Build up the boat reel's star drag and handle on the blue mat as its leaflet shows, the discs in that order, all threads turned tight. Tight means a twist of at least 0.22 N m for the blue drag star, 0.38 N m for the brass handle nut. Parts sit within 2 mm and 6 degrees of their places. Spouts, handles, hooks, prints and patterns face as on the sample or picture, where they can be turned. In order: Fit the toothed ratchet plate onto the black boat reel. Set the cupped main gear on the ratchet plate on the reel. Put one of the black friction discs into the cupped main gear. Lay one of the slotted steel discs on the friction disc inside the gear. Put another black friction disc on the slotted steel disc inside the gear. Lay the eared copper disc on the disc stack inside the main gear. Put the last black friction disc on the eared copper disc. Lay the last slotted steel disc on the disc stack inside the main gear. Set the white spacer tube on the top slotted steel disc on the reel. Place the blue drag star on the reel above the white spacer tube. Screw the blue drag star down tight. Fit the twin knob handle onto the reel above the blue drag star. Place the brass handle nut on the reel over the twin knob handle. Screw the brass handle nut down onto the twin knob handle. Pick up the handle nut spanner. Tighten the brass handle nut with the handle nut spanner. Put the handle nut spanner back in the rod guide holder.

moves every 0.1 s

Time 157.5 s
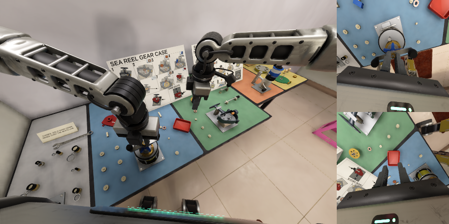C550 R527584329500600500491500400027e590518294 L480592291500600500598500482012e412515303 E504550

L500500500500552500500
L500500500500552500500
L500500500500551500500
L500500500500550500500e500498500
L500500500500545500500
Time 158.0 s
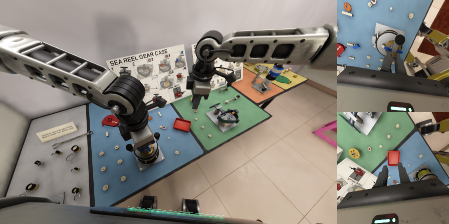C550 R527583329500600500491500400027e590518294 L480591291500600500549500413012e412513302 E504550

L500500500500537500500
L500500500500522500500
hold
hold
hold
